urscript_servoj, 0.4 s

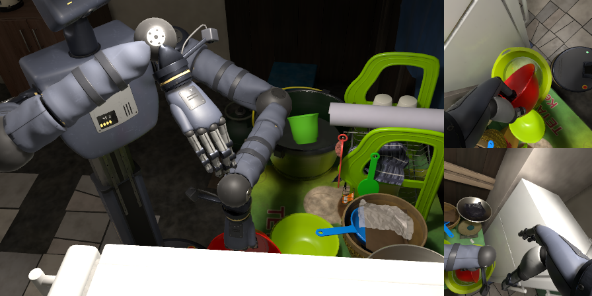R joints 117 11 -78 86 -101 99 -107, 524 37 1457, 0 0 -100, 100 0 0, 96, tips 15 -12 123, 21 106 124, 4 106 125, -13 107 122, -28 104 102. L joints 71 24 -79 88 73 -95 11, 488 104 1091, -40 51 -76, -48 59 65, 0, tips 16 -36 125, 21 -49 125, 5 -48 123, -12 -47 122, -27 -59 108. Torso joints 901. Camera 1044 -268 2016, -62 39 -68, 61 79 -10
servoj([2.0414, 0.1850, -1.3682, 1.4968, -1.7563, 1.7246, -1.8611]) # right
rq_move(0) # right
set_thumb([0.015, -0.012, 0.123]) # right
set_index([0.021, 0.106, 0.124]) # right
set_middle([0.004, 0.106, 0.125]) # right
set_ring([-0.013, 0.107, 0.122]) # right
set_little([-0.028, 0.104, 0.102]) # right
servoj([1.2395, 0.4166, -1.3855, 1.5312, 1.2675, -1.6611, 0.1862]) # left
rq_move(255) # left
set_thumb([0.016, -0.036, 0.125]) # left
set_index([0.021, -0.049, 0.125]) # left
set_middle([0.005, -0.048, 0.123]) # left
set_ring([-0.012, -0.047, 0.122]) # left
set_little([-0.027, -0.059, 0.108]) # left
set_torso([0.901])

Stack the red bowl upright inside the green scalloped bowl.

servoj([2.0438, 0.1837, -1.3673, 1.4942, -1.7551, 1.7266, -1.8624]) # right
servoj([1.1253, 0.7475, -1.3276, 1.9146, 1.1761, -1.3844, 0.2395]) # left
set_thumb([0.019, -0.071, 0.108]) # left
set_index([0.018, -0.028, 0.115]) # left
set_middle([0.005, -0.045, 0.121]) # left
set_ring([-0.012, -0.044, 0.120]) # left
set_torso([0.900])
